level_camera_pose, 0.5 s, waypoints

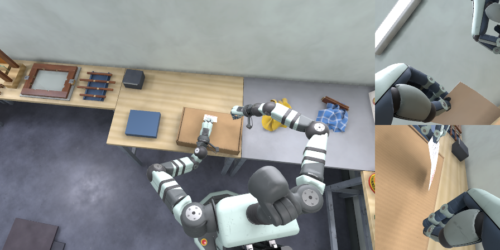R 222 1238 559, 0 100 0, -86 -1 50, 0, tips 13 34 104, 20 41 105, 5 40 105, -9 35 51. L 76 1203 526, 17 58 80, -16 81 -56, 0, tips 12 -35 104, 19 -42 104, 4 -43 104, -8 -37 47. Base. Camera 1397, -4 92 38, 100 4 0
R555810390500600500414499550000t500500500i500500500m500500500r500500500 L519801381517558580484581444000t500500500i500500500m500500500r500500500 B500500500

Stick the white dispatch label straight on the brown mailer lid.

R554812390500600500414500551000t500503499i500499500m500499499 L521807379519558579481581445000t499477488i497513493m499513492
